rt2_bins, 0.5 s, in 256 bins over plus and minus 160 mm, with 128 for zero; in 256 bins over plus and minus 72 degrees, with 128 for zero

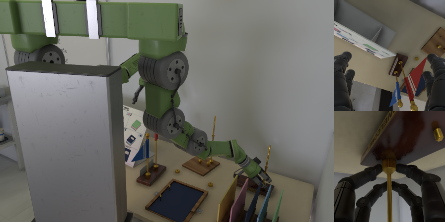R 443 -630 51, 15 -71 -69, 98 20 0, 19, tips 18 -17 146, 18 17 145, -18 6 146, -18 -3 146. L 636 -19 333, 0 0 -100, 0 -100 0, 126, tips 18 74 147, 18 -74 147, -18 -74 147, -18 74 147. Base. Camera -690 -344 815, 92 15 -36, 17 -98 2

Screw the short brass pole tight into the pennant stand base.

0 128 128 128 128 128 128 206 128 105 138 128 158 143 128 159 148 128 97 149 128 128 128 128 128 128 0 128 128 128 128 128 128 128 128 128 128 128 128 128 128 128
